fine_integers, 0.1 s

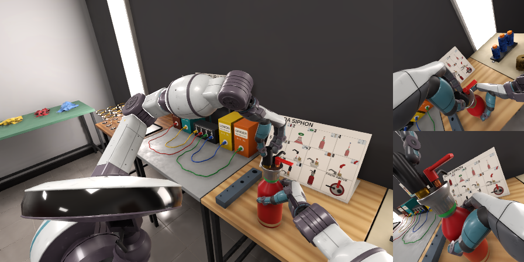R 687 -4 989, 0 86 -50, 100 1 1, 85, tips 21 5 153, 30 109 155, 5 111 154. L 668 -6 1189, 0 1 -100, -97 23 1, 23, tips 22 -34 153, 30 -76 154, 6 -78 154. Base. Camera 117 -340 1577, 55 72 -43, 76 -65 -11
68712,-368,98937,-15776,-15954,-9134,8476,2129,472,15336,2991,10883,15463,539,11094,15442,66791,-562,118948,-19524,24611,126,2277,2208,-3401,15281,3000,-7623,15415,583,-7812,15426,0,0,0

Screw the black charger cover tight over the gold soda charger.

68749,-342,98901,-15761,-15929,-9124,6978,2213,3585,15142,2908,9096,15387,653,9925,15417,66582,-495,119063,-14856,27761,-7,830,2300,-5356,14699,2933,-6338,14949,648,-7064,15138,-1,-2,2
